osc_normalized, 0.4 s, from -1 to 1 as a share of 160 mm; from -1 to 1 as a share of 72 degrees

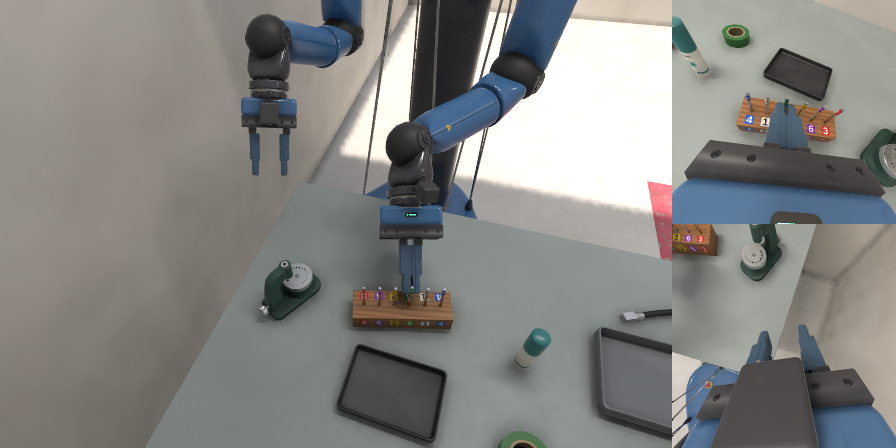R 505 -173 115, 58 19 -79, 51 -84 17, 40. L 612 136 64, 77 31 -56, 37 -93 -1, 3. Camera 946 198 610, -56 -31 -76, -42 91 -6

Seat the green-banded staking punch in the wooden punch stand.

[0.000, 0.000, 0.000, 0.000, 0.000, 0.000, 0.14, 0.001, -0.001, -0.024, 0.000, 0.000, 0.000, 0.61]
